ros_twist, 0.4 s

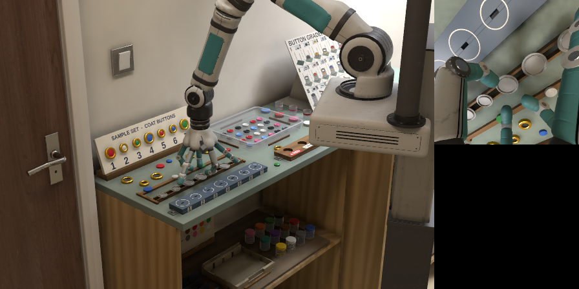R 540 -60 33, 0 0 -100, 87 -50 0, 44, tips 0 -30 133, 113 -36 129, 18 24 133, -18 24 132, -113 -36 129. Base. Camera -89 1738 955, 28 -87 -40, -95 -30 -1

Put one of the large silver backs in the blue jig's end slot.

twist: {linear: {x: 0.001, y: 0.000, z: -0.049}, angular: {x: 0.00, y: 0.00, z: 0.00}}
gripper: {position: 0.039}
thumb: {thumb_x: 0.000, thumb_y: 0.010, thumb_z: -0.003}
index: {index_x: -0.005, index_y: 0.001, index_z: 0.003}
middle: {middle_x: -0.004, middle_y: -0.007, middle_z: -0.002}
ring: {ring_x: 0.003, ring_y: -0.003, ring_z: 0.000}
little: {little_x: 0.005, little_y: 0.001, little_z: 0.003}
cmd_vel: {linear: {x: 0.000, y: 0.000}, angular: {z: 0.000}}
